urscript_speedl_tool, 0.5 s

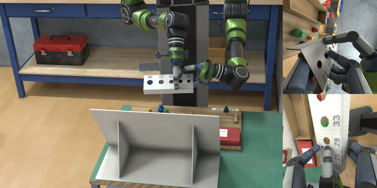R 81 905 1634, -2 100 -2, 10 2 99, 55, tips 0 -34 145, 12 39 147, -12 38 147. L 83 896 1630, -95 31 6, -31 -95 -2, 0, tips 0 3 142, 12 -16 150, -12 -6 147. Base. Camera 1074, -3 50 86, 100 7 0

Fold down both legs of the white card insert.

speedl(in_tool([0.000, -0.003, -0.003, -0.06, 0.01, 0.00]), a=5) # right
rq_move(32) # right
set_thumb([0.000, -0.034, 0.000]) # right
set_index([0.000, 0.044, -0.004]) # right
set_middle([0.000, 0.046, -0.004]) # right
speedl(in_tool([0.000, 0.000, 0.000, 0.00, 0.00, 0.00]), a=5) # left
rq_move(255) # left
set_thumb([0.000, -0.002, -0.002]) # left
set_index([0.000, -0.005, 0.001]) # left
set_middle([0.000, 0.004, -0.003]) # left
set_base([0.000, 0.000, 0.000])
